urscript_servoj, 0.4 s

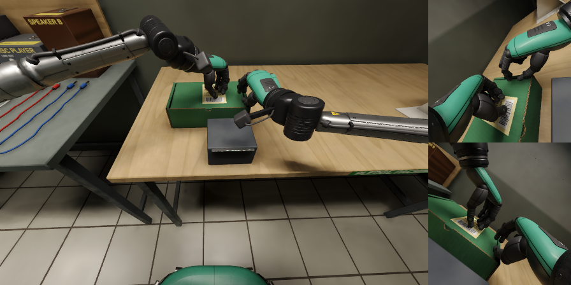R joints 114 57 -102 126 4 -54 93, 629 -90 98, 65 17 -74, 72 18 68, 13, tips 15 35 123, 24 63 125, 7 63 125, -10 40 66, -22 39 60. L joints 112 35 -86 93 81 -46 14, 648 -14 98, 18 -17 -97, -65 72 -25, 13, tips 14 -31 124, 21 -59 126, 4 -60 125, -13 -60 122, -28 -62 109. Torso joints 98. Base. Head 0 30. Camera 232 1 336, 65 0 -76, 0 -100 0
servoj([1.9895, 0.9868, -1.7877, 2.1944, 0.0665, -0.9467, 1.6255]) # right
rq_move(221) # right
set_thumb([0.015, 0.035, 0.123]) # right
set_index([0.024, 0.063, 0.125]) # right
set_middle([0.007, 0.063, 0.125]) # right
set_ring([-0.010, 0.040, 0.066]) # right
set_little([-0.022, 0.039, 0.060]) # right
servoj([1.9575, 0.6116, -1.4936, 1.6193, 1.4055, -0.7956, 0.2428]) # left
rq_move(220) # left
set_thumb([0.014, -0.031, 0.124]) # left
set_index([0.021, -0.059, 0.126]) # left
set_middle([0.004, -0.060, 0.125]) # left
set_ring([-0.013, -0.060, 0.122]) # left
set_little([-0.028, -0.062, 0.109]) # left
set_torso([0.098])
set_base([0.000, 0.000, 0.0000])
set_head([0.0007, 0.5185])

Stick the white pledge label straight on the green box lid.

servoj([1.9800, 0.9798, -1.7951, 2.1830, 0.0656, -0.9415, 1.6275]) # right
rq_move(130) # right
set_thumb([0.015, 0.001, 0.126]) # right
set_ring([-0.010, 0.041, 0.065]) # right
set_little([-0.021, 0.039, 0.060]) # right
servoj([1.9331, 0.4801, -1.4671, 1.3990, 1.4680, -0.8027, 0.1132]) # left
rq_move(206) # left
set_thumb([0.019, -0.027, 0.126]) # left
set_torso([0.097])
set_base([0.000, 0.000, -0.0002])
